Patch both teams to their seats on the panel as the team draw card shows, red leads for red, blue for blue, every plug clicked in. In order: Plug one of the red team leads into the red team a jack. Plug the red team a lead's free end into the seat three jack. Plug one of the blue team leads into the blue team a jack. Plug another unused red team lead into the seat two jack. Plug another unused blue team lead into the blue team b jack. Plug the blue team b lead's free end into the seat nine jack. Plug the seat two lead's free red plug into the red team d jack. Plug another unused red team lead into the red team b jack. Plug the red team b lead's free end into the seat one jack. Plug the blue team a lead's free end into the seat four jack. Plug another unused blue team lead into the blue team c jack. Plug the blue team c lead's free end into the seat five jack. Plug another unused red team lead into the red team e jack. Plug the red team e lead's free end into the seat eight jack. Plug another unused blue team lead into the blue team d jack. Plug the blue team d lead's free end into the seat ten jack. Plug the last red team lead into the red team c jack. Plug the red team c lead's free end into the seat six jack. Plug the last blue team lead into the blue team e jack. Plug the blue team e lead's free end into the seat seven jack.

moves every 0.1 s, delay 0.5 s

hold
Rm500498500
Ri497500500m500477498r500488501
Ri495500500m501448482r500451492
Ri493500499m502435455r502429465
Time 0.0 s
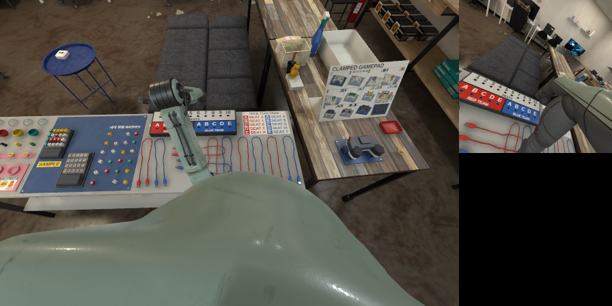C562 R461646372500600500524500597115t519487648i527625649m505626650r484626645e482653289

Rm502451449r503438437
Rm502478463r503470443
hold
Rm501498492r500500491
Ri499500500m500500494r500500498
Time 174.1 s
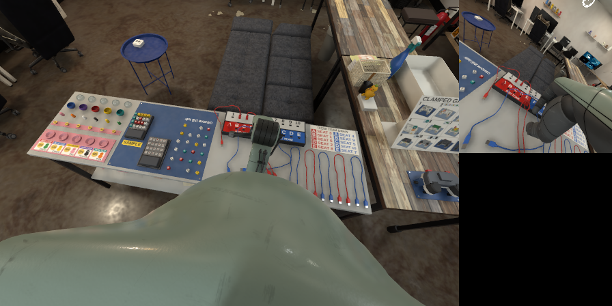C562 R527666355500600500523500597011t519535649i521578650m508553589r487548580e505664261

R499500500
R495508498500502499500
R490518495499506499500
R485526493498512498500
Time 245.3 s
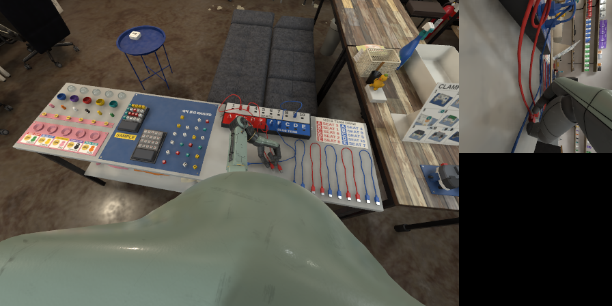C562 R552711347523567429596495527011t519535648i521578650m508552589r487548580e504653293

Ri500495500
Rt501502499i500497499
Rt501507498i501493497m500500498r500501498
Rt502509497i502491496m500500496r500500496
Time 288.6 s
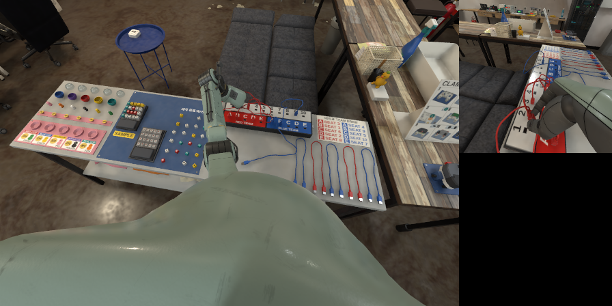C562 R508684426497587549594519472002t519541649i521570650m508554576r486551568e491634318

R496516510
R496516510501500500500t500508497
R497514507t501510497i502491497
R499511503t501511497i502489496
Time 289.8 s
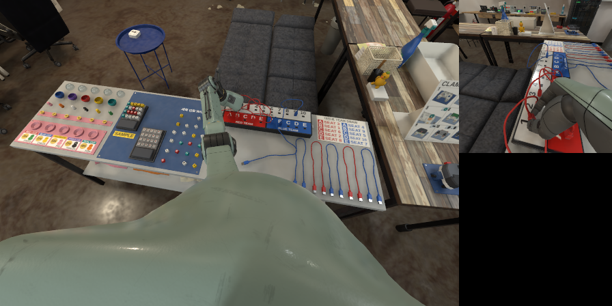C562 R506695432498585553594520472002t519541649i522570650m508554576r486551568e490629323

R494504496510505485500t501512497i502489497m500500499
R493505495512505487500t501514496i502487496
R494505494511503491500t500515495i502486495
R495506493509501495500
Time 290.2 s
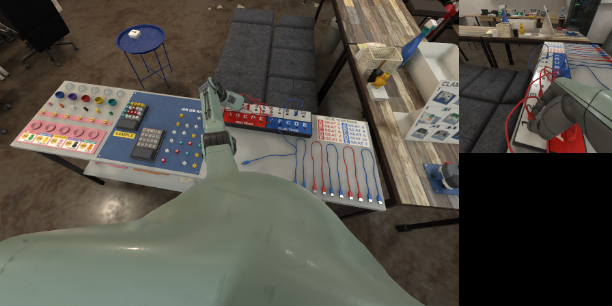C562 R507695433501584555594517472002t519540649i521569650m508554577r486551568e490629323

R497508494507496498500
R498508494505491499500
R500508494502489500500
R502508497497488501500
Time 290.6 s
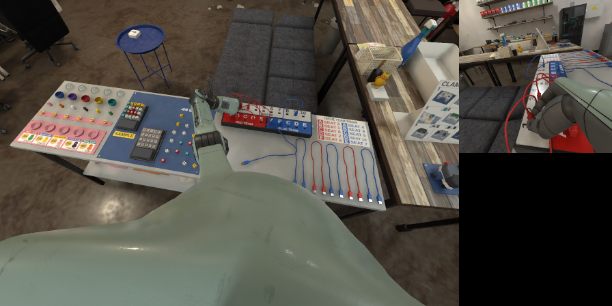C562 R506696432521572566595503468001t521541649i521570650m508554576r486551568e483628323

R503506499493489502500
R502505500493495502500
R501504500495501501500
R499504499497503501500
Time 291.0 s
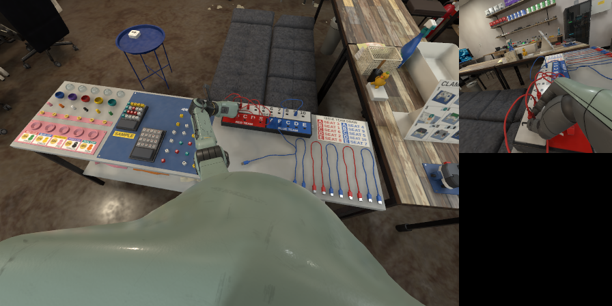C562 R504696430517566574597502476001t520542648i521570650m508554576r486551567e484637315

R497503499499503501500
R497503499
hold
R498503499
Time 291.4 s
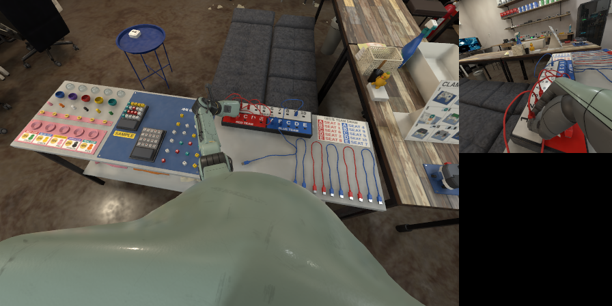C562 R504697430509573568599503484001t520542648i521570650m508554576r486550568e487641310

hold
hold
R498503499
hold
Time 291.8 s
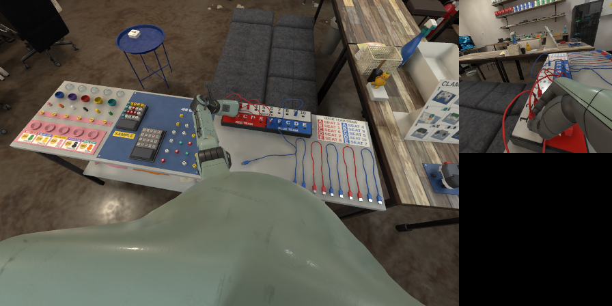C562 R503697430512574567598503480001t519542648i521570650m508554576r486551568e485638314

hold
hold
hold
hold
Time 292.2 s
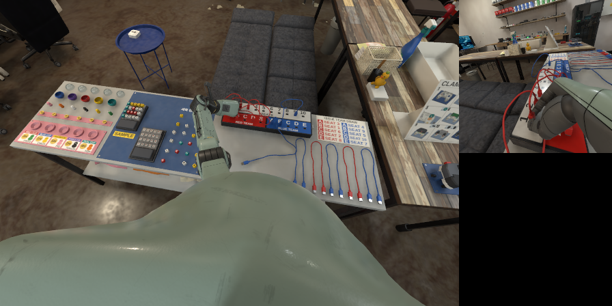C562 R503697430511574567598503480001t519542648i521570650m508554576r486551568e485638314

hold
R499503499
hold
Rt502510497i502489496m500500502r500500502
R499502500t501502500i501497499m500499508r500499506
Rt500496501i499504500m499500508r500498510
R500502500t500495500i499504500m499499511r500500509
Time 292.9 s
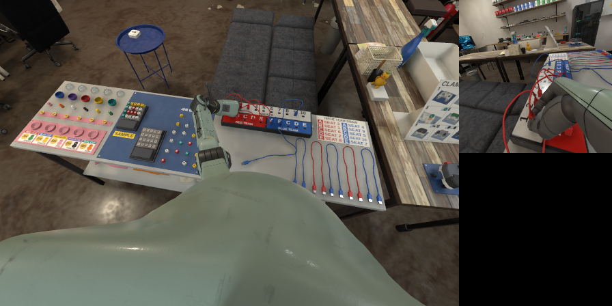C562 R503697430511574567598503480001t519542648i521570650m508554576r486551568e485638314

R501501500500499499500t500495500i499504500m499500508r500499509
R502500500499499499500m500499505
R503496500499499499500t500499500i500501500m500500502r500500506
R504491500
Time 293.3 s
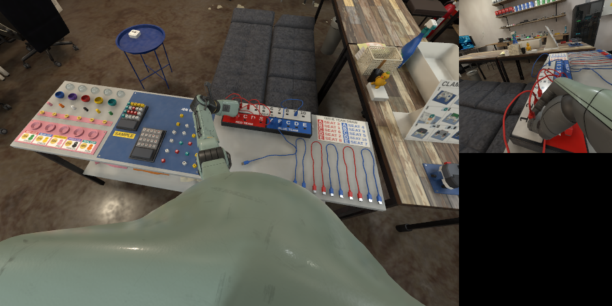C562 R504697430511574567598503480001t519542648i522571650m508553578r486551569e485638314

R504488500500499499500i500499500
R503487500r500500501
R501491500r500500499
hold
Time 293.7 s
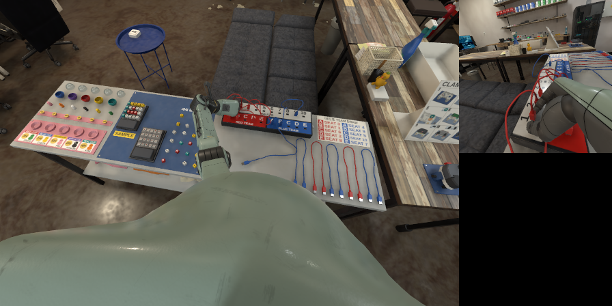C562 R504697430512574566598502481008t519537648i521576650m508552589r487548580e486637314

R500500500r500500498
Rr500500498
R499500499i500498500r500500498
Rt500504500i500494500
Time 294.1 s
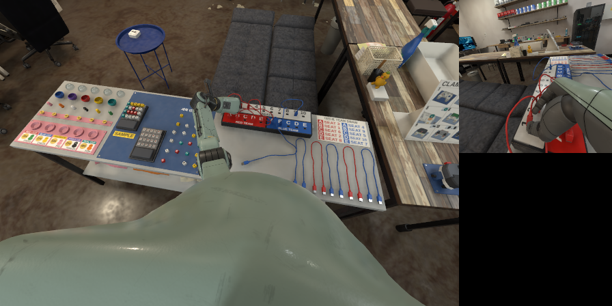C562 R505692431512574566598501481008t519537648i521576650m508552590r487549583e486638313

hold
Rt500504500i501494500
Rt500504500
Rt500504500
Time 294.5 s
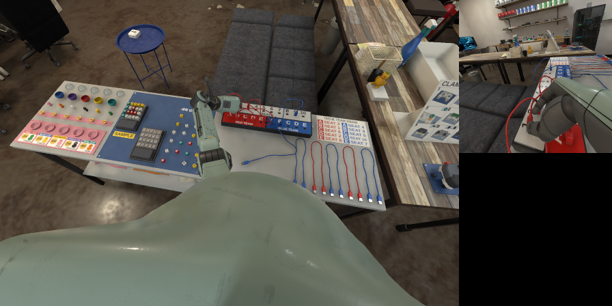C562 R505692430512574566598500481008t519537648i521576650m508552590r487549581e486638313

Rt500502500i500495499
R501500500t501510497i502487496m500500497r500500497
Rt500501500i500501500m500501500r500500499
hold
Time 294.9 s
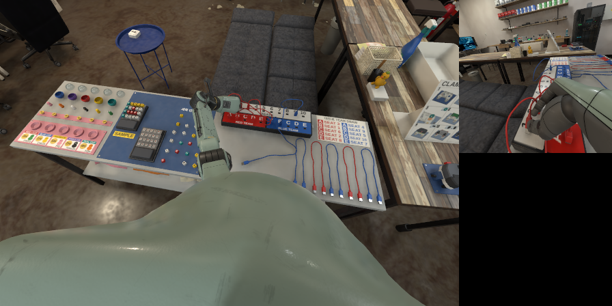C562 R504692430512574566598500482002t519541648i521570651m508552590r487549580e486639312

Rm500500502r500500502
R500502500r500500501
R500504500
R500505500
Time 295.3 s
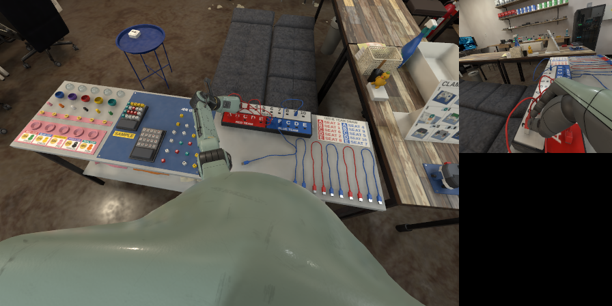C562 R505692430512574566598500482000t520545648i522564650m508552589r487549579e486639312

R500506500
R500507499
R500508499
R500508499
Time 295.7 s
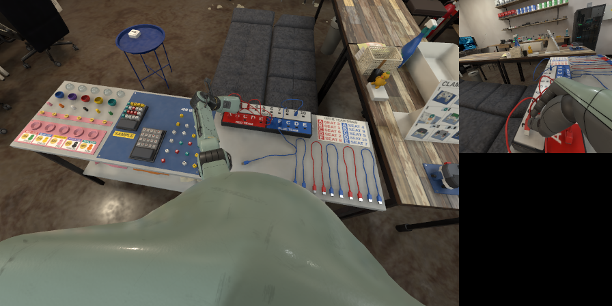C562 R505692430512574566598500482000t520545648i522568650m508553590r487549580e486638313

R500508499
hold
R501505499
hold
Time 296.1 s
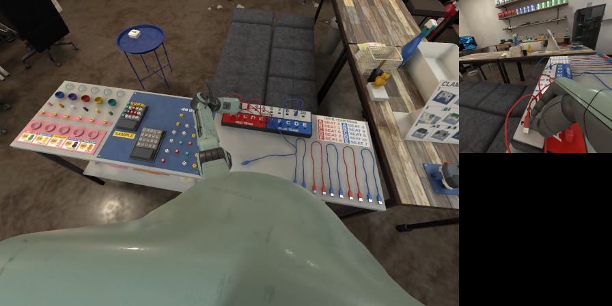C562 R505694430512575566598500482000t520545648i522568650m508552590r486548580e486638313

Rr500500501
hold
Rr501500501
hold
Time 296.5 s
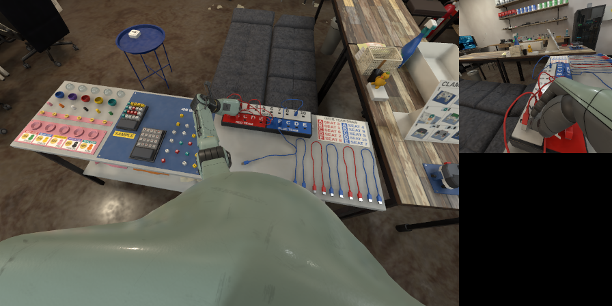C562 R504696430512575565598500482000t520545648i522568650m508552590r486548579e486637314

Rr501501501
R501504499t500498500i500502500
R500503499t500494500i499505500
Rt500493500i499507500
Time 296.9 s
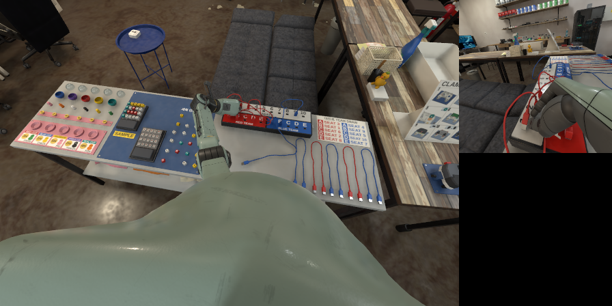C562 R504696430513575565598499482000t520545648i522568650m508552590r486548580e486637314

hold
R500502499
R501502500
R501501500r499500500
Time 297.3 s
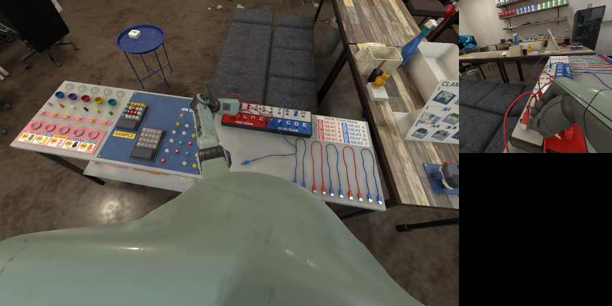C562 R504696430513575565598499482000t520544648i522569650m508552590r487548580e486637314

R501496500
R502492501r499500499
R502489501
R501490500
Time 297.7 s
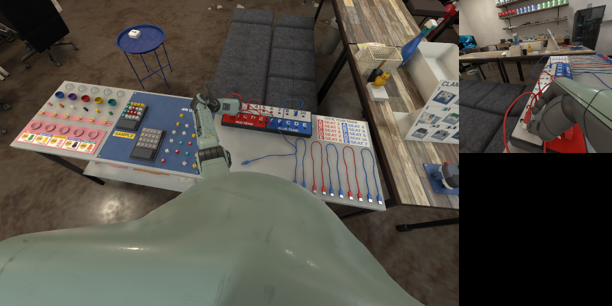C562 R504696430512575565598500482007t519538648i521575650m508553590r487548580e485637314

R500494500
R500498500r501500500
hold
hold
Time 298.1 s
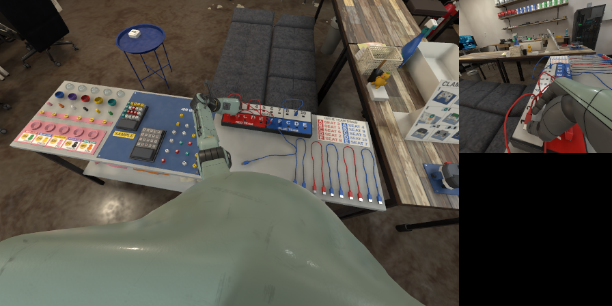C562 R505694430512575565598500481007t519538648i521575650m508552590r486548580e486638313

hold
Rt500501500i500497500
Rt500504500i501494500
hold
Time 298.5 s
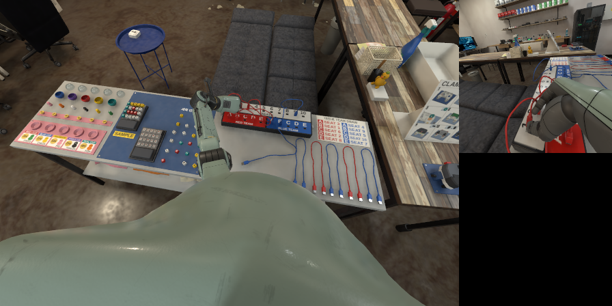C562 R505692430512574566598501482007t519538648i521575650m508552590r486549580e486638313

Rt500504500i501495500
Rt500504500
Rt500504499i500494498m500500499
Rt502516495i503482494m500500496r500500497
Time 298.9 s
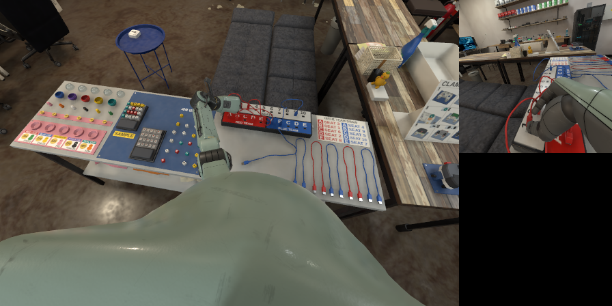C562 R505692430512574566598501482007t519538648i521575650m508552590r487549580e486639313

Rt500501500i500501500m500500499r499500500
Rt500506498i501495498m500500499r500500499
Rt499497501i498506501m500500502r500500502
R500501500i499504501
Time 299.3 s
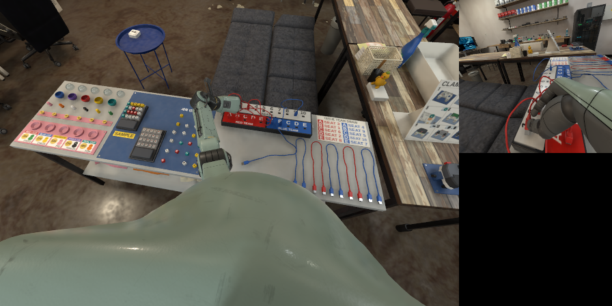C562 R505692430512574566598501482000t520542648i522569651m508552590r487549580e486639313

R500503500
R500504500
R500505499
R500506499
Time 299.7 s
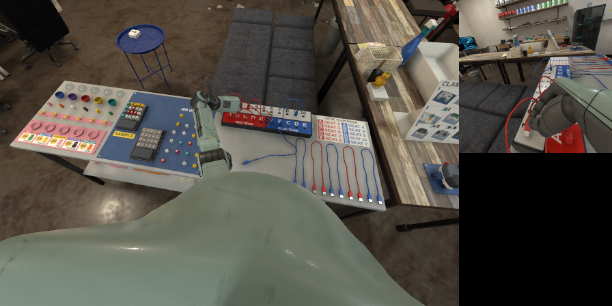C562 R505692430512574566598500482000t520547648i523564649m508552588r486549579e486639313

R500507499
R500508499
R500508500
R500508500
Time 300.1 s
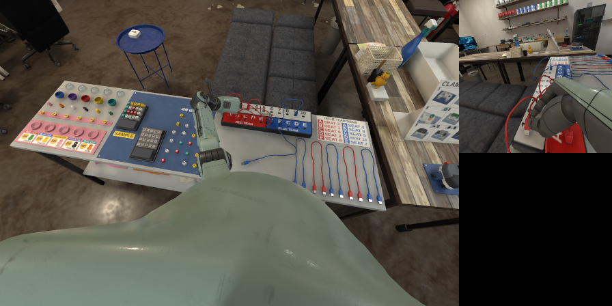C562 R505693430512574566598500482000t519545648i522568650m508553589r487549580e486638313

hold
hold
R501504499
Rt500499500i500501500
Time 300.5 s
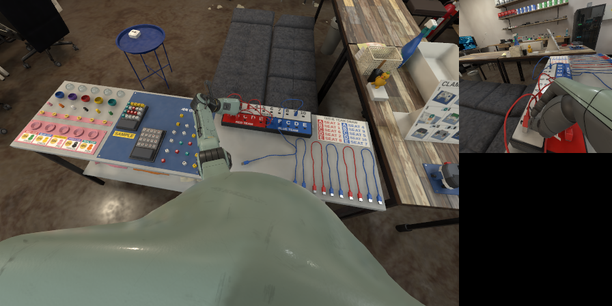C562 R505695430512575565598500482000t519544648i522568650m508553589r487549580e486638313

Rt500495500i499505500
R500503499t500492500i499508500
R500502500t500492500i499508500
R500501500
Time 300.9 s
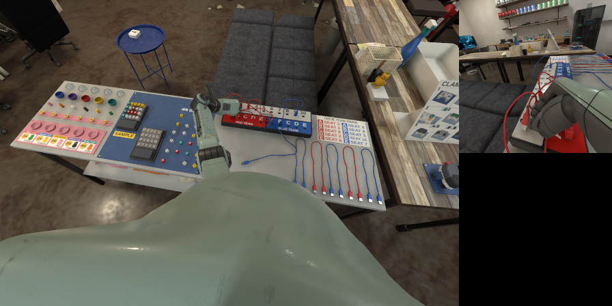C562 R504696430512575565598500482000t519544648i522568650m508553589r487548580e486637314

R500500500
R500498500
R500494498
R500487495
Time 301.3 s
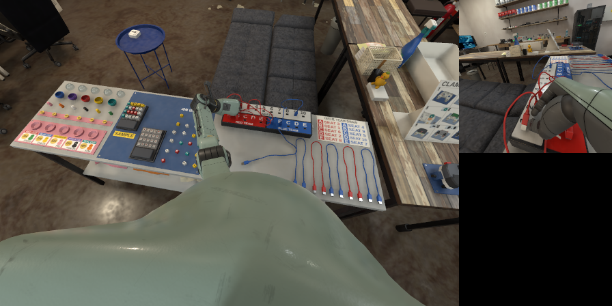C562 R504696430513575565598500482003t519541648i521572650m508553589r487548580e485637314

R499479489
R497473484
R496468481
R497464479500499500500
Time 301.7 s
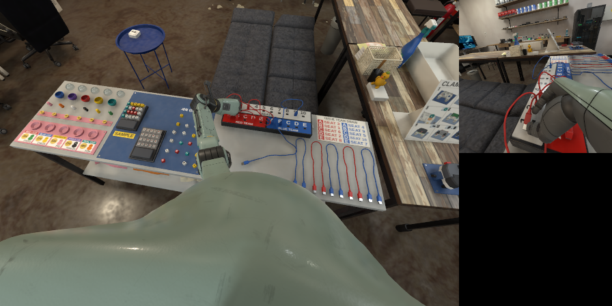C562 R504696430512575565598500482010t519536648i521576650m508553589r487548580e486638313

R499463484499498499500
R505467502498495498500
R512478521497492498500
R517498535497490498500
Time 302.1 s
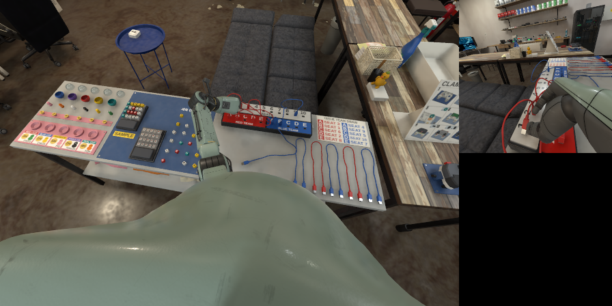C562 R503687426512574566598501482010t519536648i521576650m508553589r487549580e486643307

R518514540497490497500
R516517537498492498500
R513513531499495499500
R511507524499497499500
